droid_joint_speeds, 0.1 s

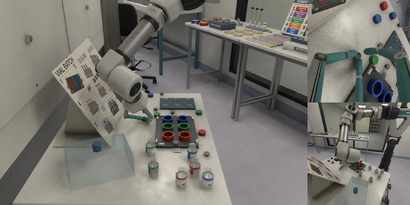R joints 85 42 -125 67 -102 88 29, 473 -490 21, -32 -58 -75, -94 9 33, 17, tips 0 -11 201, 17 10 200, -11 7 201. Torso joints 488. Base. Camera 709 395 536, -27 -85 -45, -95 31 -1

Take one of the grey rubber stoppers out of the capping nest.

[-0.02, -0.03, 0.01, 0.00, 0.01, 0.01, 0.03, 0.99, 0.000, 0.000, 0.000, 0.000, 0.000, 0.000, 0.000, 0.000, 0.000, 0.000, 0.000, 0.000, 0.00]
